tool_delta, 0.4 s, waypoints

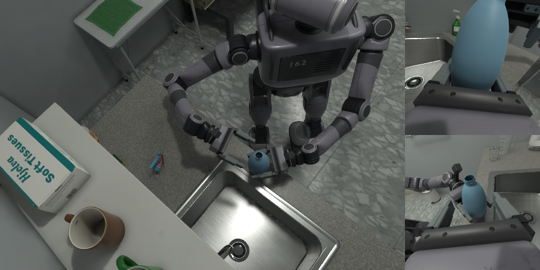R 6 955 353, 84 35 -41, -44 1 -90, 90. L 30 1040 329, -98 14 -13, -13 -2 99, 76. Camera 1126, -14 90 41, 99 15 0

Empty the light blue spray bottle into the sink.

R499502565498501500500 L500501500500500500493
